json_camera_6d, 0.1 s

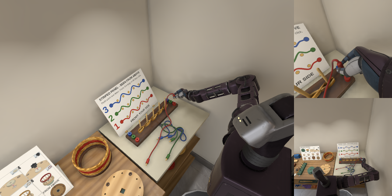R 196 -13 1138, -73 40 55, 15 -69 71, 4, tips 14 29 104, 13 52 105, 6 38 53, -9 36 47, -18 35 43. Base. Camera 908, -8 -73 -68
{"arm": {"position": [0.196, -0.013, 1.138], "rotation": [-0.669, -0.599, -0.441, 0.154, -0.692, 0.706], "gripper": 0.004, "thumb": [0.014, 0.029, 0.104], "index": [0.013, 0.052, 0.105], "middle": [0.006, 0.038, 0.053], "ring": [-0.009, 0.036, 0.047], "little": [-0.018, 0.035, 0.043]}, "base": [0.000, 0.000, 0.000]}

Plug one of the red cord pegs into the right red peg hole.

{"arm": {"position": [0.200, -0.010, 1.148], "rotation": [-0.658, -0.608, -0.445, 0.176, -0.698, 0.694], "gripper": 0.000, "thumb": [0.015, 0.036, 0.102], "index": [0.014, 0.045, 0.103], "middle": [0.006, 0.038, 0.054], "ring": [-0.009, 0.036, 0.048], "little": [-0.018, 0.034, 0.043]}, "base": [0.000, 0.000, 0.000]}
